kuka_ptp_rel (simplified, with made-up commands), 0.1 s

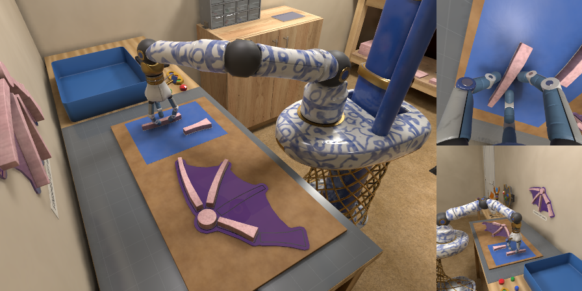R joints -15 70 -74 74 66 81 -154, 590 -195 39, -1 0 -100, -17 99 0, 34, tips 0 -25 147, 22 13 147, -22 13 147. Torso joints 466. Camera 631 689 624, -20 -73 -65, -95 30 -4

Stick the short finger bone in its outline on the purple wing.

GRIP(34.2)
